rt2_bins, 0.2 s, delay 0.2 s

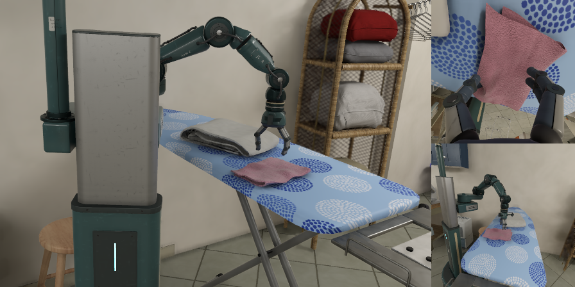R 168 -451 973, -4 -1 -100, -48 -87 3, 73, tips 0 -44 122, 10 43 124, -10 43 123. Camera -1167 -163 1385, 95 -8 -29, -6 -100 6

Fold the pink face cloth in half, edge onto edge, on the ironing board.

0 133 116 127 126 129 89 77 128 128 128 128 128 128 128 128 128
